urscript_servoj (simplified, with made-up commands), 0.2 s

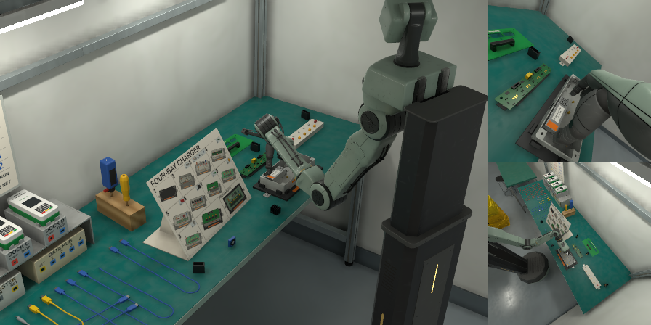R joints -2 22 94 -35 -99 59, 655 -91 84, 0 0 -100, 38 -93 0, 66, tips 20 -2 149, 20 114 150, 8 53 89, -14 48 79. Torso joints 652. Base. Camera -993 1283 1428, 68 -50 -53, -59 -81 0
servoj([-0.0290, 0.3798, 1.6332, -0.6040, -1.7228, 1.0271])
rq_move(108)
set_thumb([0.020, -0.002, 0.149])
set_index([0.020, 0.114, 0.150])
set_middle([0.008, 0.053, 0.089])
set_ring([-0.014, 0.048, 0.079])
set_torso([0.652])
set_base([0.000, 0.000, 0.0000])

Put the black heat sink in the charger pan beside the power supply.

servoj([-0.0422, 0.2919, 1.7823, -0.5448, -1.6932, 0.8449])
rq_move(137)
set_thumb([0.020, 0.008, 0.149])
set_index([0.020, 0.104, 0.150])
